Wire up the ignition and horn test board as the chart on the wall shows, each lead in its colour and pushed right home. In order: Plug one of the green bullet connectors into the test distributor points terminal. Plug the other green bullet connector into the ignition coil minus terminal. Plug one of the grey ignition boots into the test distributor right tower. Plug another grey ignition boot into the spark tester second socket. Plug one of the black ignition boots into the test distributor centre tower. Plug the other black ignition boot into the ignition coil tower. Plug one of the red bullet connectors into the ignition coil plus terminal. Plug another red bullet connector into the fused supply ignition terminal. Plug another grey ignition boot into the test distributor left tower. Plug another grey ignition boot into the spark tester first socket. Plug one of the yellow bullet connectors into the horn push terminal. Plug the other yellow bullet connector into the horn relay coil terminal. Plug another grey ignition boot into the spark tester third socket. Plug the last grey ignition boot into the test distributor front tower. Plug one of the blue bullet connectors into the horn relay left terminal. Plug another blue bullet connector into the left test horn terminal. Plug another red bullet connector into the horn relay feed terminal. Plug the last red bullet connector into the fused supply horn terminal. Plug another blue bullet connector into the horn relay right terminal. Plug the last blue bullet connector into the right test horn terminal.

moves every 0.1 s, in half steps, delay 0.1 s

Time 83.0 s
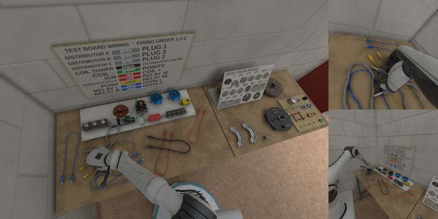C564 R428746269490598484408497539002t524550655i526585657m509561606r486557594l470555585e533620227

Rt500503500i500496500
Rt500498500i500500499
Rt501503498i501496497m500500498r500500498l500500498
Rt501508495i501492495m500499495r500500496l500500496
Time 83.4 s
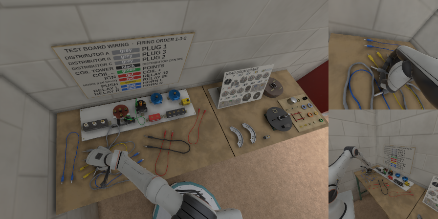C564 R428746269490598484408497539001t524550655i526583657m509561605r486557594l470555585e533620227

Rt502511495i502490495r500500496l501500496
Rm500500495r500500496l501501496
Rt502510496i502491496m500500495r500500496l501501496
Ri501490496r500500496
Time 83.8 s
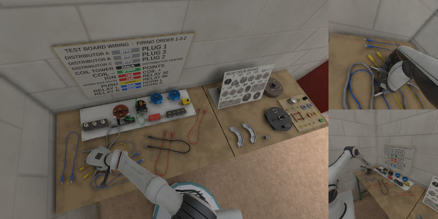C564 R428746269490598484408497539000t525552654i527581655m509561599r486557589l470556580e533620227

Rt501510495m500500496r500501496l500501497
Rt501511495m500500496r500501496l500501497
hold
R503476497t502517492i503484492m500501497r499501497l500501497
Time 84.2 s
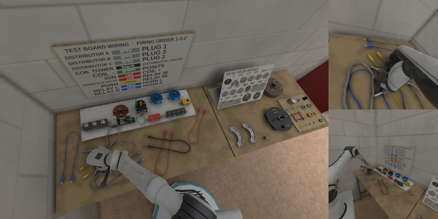C564 R428746269490598484408497539000t524552654i526581656m509561594r486557583l470558575e533620227

R509446495498502501500t503519490i504482490m500501497
R515418500488514503500t503520490i504481490m500502498r499502498l500501498
R523410506473530506500t503520489m500502498l500501499
R529414513465540508500t504521489r500502499
